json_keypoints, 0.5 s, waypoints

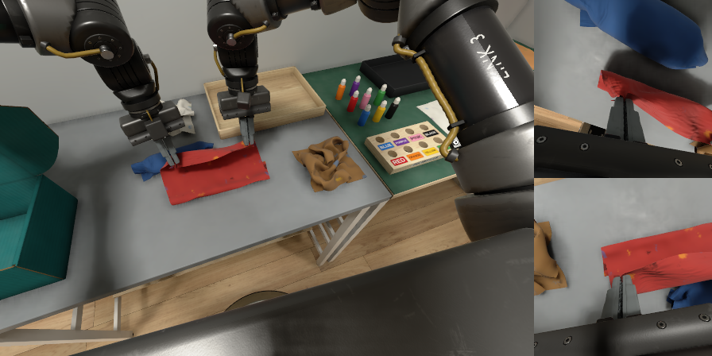R 526 -69 106, -25 2 -97, -10 99 5, 2. L 505 119 107, -24 -8 -97, 32 -95 0, 2. Base. Head -14 55. Camera 121 -17 514, 56 -14 -82, -24 -97 0
{"right": {"points": [556.3, -71.2, 221.8, 527.4, -79.7, 105.1, 525.2, -57.4, 106.2]}, "left": {"points": [534.3, 128.2, 222.9, 508.6, 108.4, 106.8, 501.5, 129.3, 106.9]}, "base": [0.0, 0.0, 0.000], "head": [-0.243, 0.961]}

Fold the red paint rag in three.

{"right": {"points": [552.5, -69.6, 294.0, 528.6, -78.8, 176.1, 526.2, -54.8, 177.2]}, "left": {"points": [530.0, 129.6, 295.3, 509.9, 109.1, 178.2, 502.8, 132.1, 177.9]}, "base": [-0.1, 0.0, 0.000]}
